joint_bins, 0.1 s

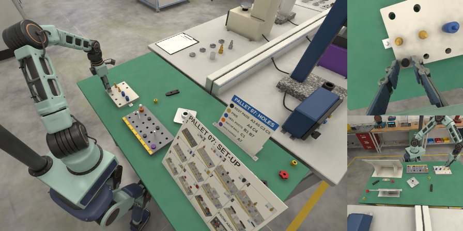R joints -56 38 -32 97 25 51 38, 465 280 901, 0 0 -100, -41 -91 -1, 32. Torso joints 334. Base. Camera -94 -503 1655, 56 31 -77, 47 -88 -2

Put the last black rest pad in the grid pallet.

128 128 128 128 128 128 128 0 128 128 128 128
